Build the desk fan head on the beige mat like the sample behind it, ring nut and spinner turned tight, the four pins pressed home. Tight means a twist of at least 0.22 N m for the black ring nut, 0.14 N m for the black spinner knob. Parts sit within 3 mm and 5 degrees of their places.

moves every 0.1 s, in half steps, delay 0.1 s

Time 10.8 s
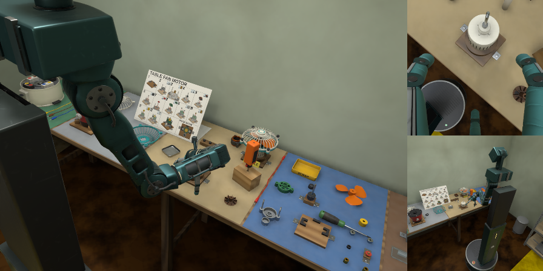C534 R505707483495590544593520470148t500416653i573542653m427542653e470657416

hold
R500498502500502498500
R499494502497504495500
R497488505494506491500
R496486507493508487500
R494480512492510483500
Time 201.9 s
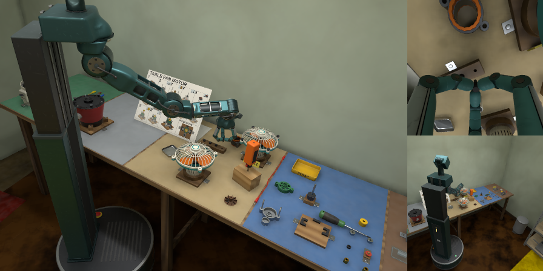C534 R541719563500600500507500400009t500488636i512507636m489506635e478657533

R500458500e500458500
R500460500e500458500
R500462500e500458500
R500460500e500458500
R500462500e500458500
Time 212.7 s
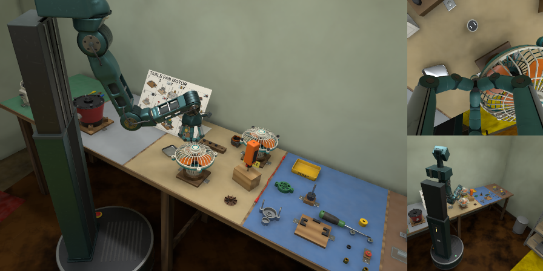C534 R500705537503599489496489401009t500488636i511507635m489507636e437670522

hold
R502502500
hold
hold
hold
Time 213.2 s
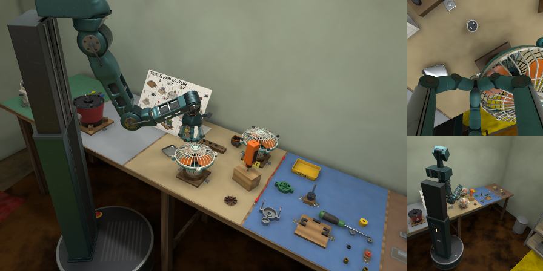C534 R501705536503599489496489401009t500488636i511507635m489506636e437670522

R500504500
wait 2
R501502498
hold
R500502498
hold
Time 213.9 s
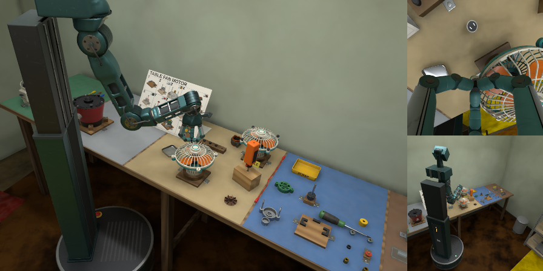C534 R501705536503599489496489401009t500488636i511507635m489506636e437670522

R500504498
R500506498
R499504496
R497502497
hold
R498502499
R498504499
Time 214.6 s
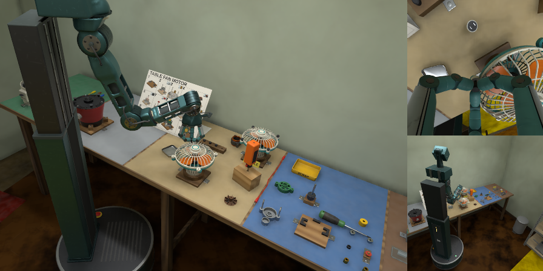C534 R501706536503599489497489401009t500488636i511507635m489506636e437670522

hold
R500506498
R497504497
R495502497
R496502499
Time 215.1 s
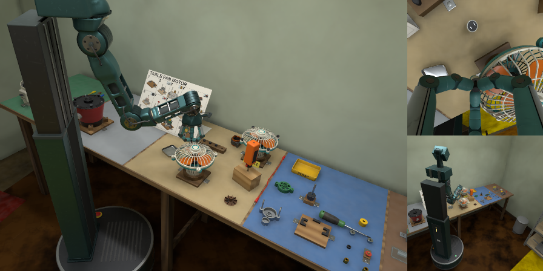C534 R500706536503599489497489401009t500488636i511507635m489506636e437670522

R498504500
hold
R498506499
R498504499
R496502499
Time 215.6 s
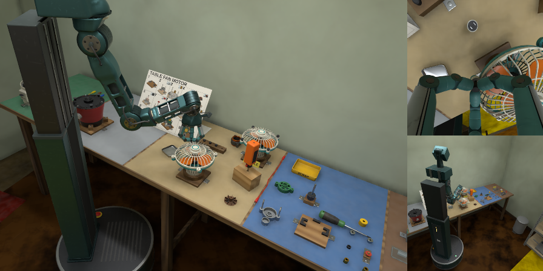C534 R500706536503599489497489401009t500488636i511507635m489506636e437670522

hold
R498502500
R498504500
hold
R498506500
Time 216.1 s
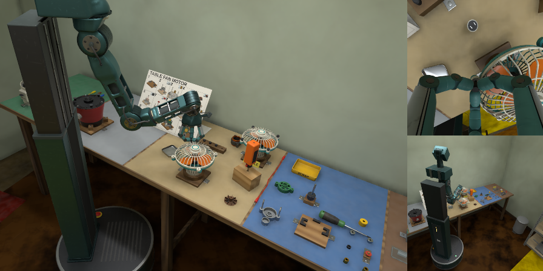C534 R500706537503599489497489401009t500488636i512507635m489506636e437670522

hold
R496502501
hold
R498504500
hold
R500506500
hold
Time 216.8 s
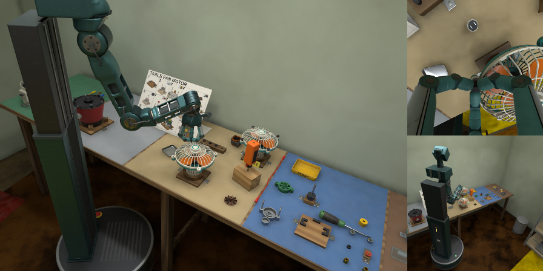C534 R500706537503599489497489401009t500488636i512507635m489506636e436670522

R499504502
R499500502
R500502502
hold
R500504500
